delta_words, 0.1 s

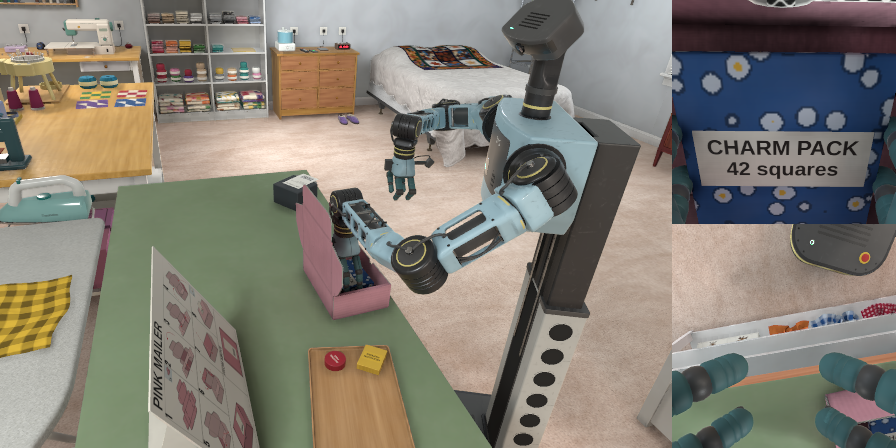R 213 626 1286, 0 100 0, 13 0 -99, 37, tips 18 -27 111, 19 27 111, -19 26 111, -19 -26 111. L 48 750 1055, 1 100 0, 38 0 -93, 112, tips 19 68 129, 19 -69 129, -19 -69 129, -19 68 129. Base. Camera 1655, 2 49 87, 100 -4 0

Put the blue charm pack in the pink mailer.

R right 0t500500500i500500500m500500499r500500500 L down 27 away 1 tipaway 0 close 5t500492503i500517505m500512504r500487504 B500500500
